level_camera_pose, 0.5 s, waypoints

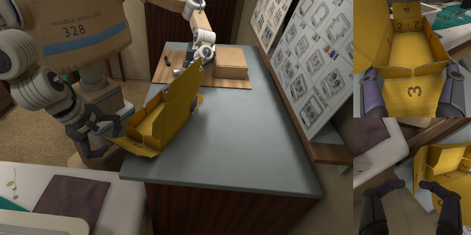R -175 434 377, 32 92 24, 51 -38 77, 27, tips 0 -22 130, 0 21 130. L -3 492 639, -49 47 -73, -83 0 56, 126, tips 0 79 144, 0 -78 144. Base. Camera 535, 0 67 74, 100 -1 0
R456608344532592524551462577027t500500500i500500500 L499623410451547427417500556126t500500500i500500500 B500500500

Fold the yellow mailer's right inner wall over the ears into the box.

R453615339549572550540431560027i500500499 L499624410451547426417500555125t500459509i500544509
